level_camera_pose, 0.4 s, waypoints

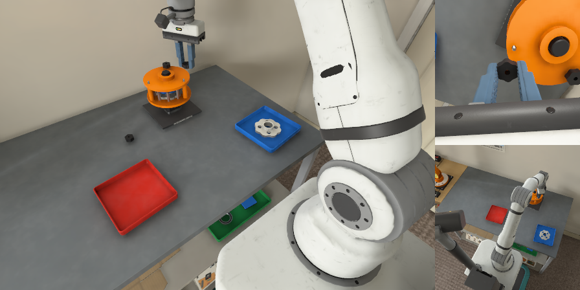R -93 347 686, 0 100 0, -92 0 38, 23. Base. Camera 541, 0 72 70, 100 0 0
R477587422500600500408500538023 B500500500

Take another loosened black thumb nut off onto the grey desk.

R496591429500600500459500591000
